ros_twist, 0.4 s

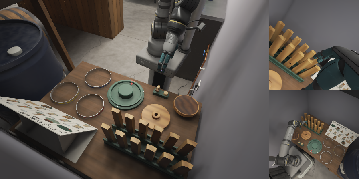R 425 190 1180, 0 0 -100, 100 0 0, 81, tips 13 -10 103, 20 89 104, 5 90 105. Base. Camera 865 310 1557, -54 -32 -78, -53 85 2

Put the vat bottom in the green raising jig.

twist: {linear: {x: 0.000, y: 0.002, z: 0.000}, angular: {x: 0.00, y: 0.00, z: 0.00}}
gripper: {position: 0.081}
thumb: {thumb_x: 0.000, thumb_y: 0.000, thumb_z: 0.000}
index: {index_x: 0.000, index_y: 0.000, index_z: 0.000}
middle: {middle_x: 0.000, middle_y: 0.000, middle_z: 0.000}
cmd_vel: {linear: {x: 0.007, y: 0.047}, angular: {z: 0.320}}
